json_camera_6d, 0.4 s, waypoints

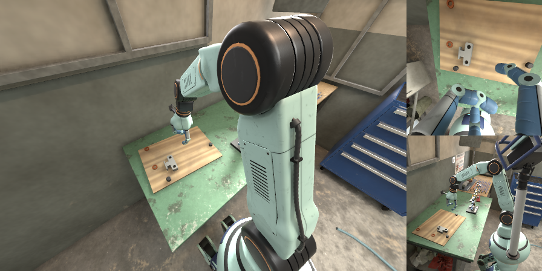R -115 9 662, -21 67 71, 96 2 27, 60, tips 0 28 102, 45 26 146, -28 18 146. Base. Head -37 47. Camera 709, 0 -69 -73
{"arm": {"position": [-0.115, 0.009, 0.662], "rotation": [-0.170, -0.739, 0.652, 0.963, 0.017, 0.270], "gripper": 0.060, "thumb": [0.000, 0.028, 0.102], "index": [0.045, 0.026, 0.146], "middle": [-0.028, 0.018, 0.146]}, "base": [0.000, 0.000, 0.000], "head": [-0.652, 0.815]}

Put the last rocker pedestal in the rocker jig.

{"arm": {"position": [-0.210, 0.123, 0.734], "rotation": [-0.472, -0.642, 0.604, 0.803, -0.030, 0.595], "gripper": 0.059, "thumb": [0.000, 0.028, 0.103], "index": [0.045, 0.026, 0.146], "middle": [-0.029, 0.018, 0.146]}, "base": [0.000, 0.000, 0.000], "head": [-0.651, 0.815]}
